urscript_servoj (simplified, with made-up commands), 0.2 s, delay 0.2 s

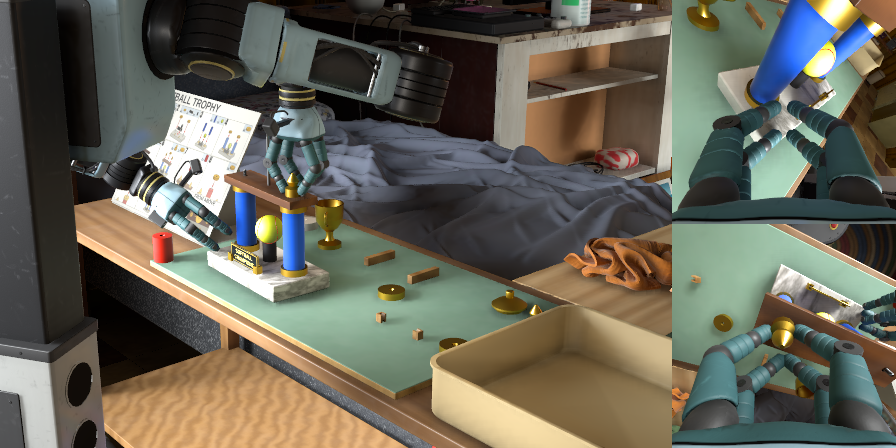R joints 59 58 -68 119 73 -93 -22, 405 -213 195, 0 0 -100, 19 98 0, 18, tips 19 -18 130, 19 16 130, -19 5 130, -19 -5 129. L joints 49 28 -86 72 -49 40 -150, 443 -41 71, -7 -87 -50, -85 -21 49, 5, tips 19 11 131, 19 -10 131, -19 -10 131, -19 11 131. Torso joints 777. Base. Camera -1089 -791 654, 90 31 -31, 32 -95 0
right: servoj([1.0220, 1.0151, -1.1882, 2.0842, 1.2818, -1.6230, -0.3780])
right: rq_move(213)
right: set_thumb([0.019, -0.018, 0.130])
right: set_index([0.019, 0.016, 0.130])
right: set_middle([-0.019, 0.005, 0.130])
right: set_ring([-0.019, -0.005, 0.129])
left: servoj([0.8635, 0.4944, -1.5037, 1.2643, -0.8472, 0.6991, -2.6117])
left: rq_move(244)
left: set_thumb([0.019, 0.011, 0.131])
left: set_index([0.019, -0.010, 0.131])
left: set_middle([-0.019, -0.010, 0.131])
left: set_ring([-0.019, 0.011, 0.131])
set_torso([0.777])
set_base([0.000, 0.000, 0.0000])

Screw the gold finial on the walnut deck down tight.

right: servoj([1.0117, 1.0254, -1.1725, 2.0900, 1.2836, -1.6259, -0.2308])
right: rq_move(247)
right: set_thumb([0.019, 0.013, 0.112])
right: set_index([0.019, -0.027, 0.098])
right: set_middle([-0.019, -0.034, 0.094])
right: set_ring([-0.019, 0.034, 0.094])
left: servoj([0.8564, 0.4875, -1.5010, 1.2507, -0.8446, 0.7018, -2.6217])
left: rq_move(243)
left: set_index([0.019, -0.011, 0.131])
left: set_middle([-0.019, -0.028, 0.135])
set_base([0.000, 0.000, -0.0001])
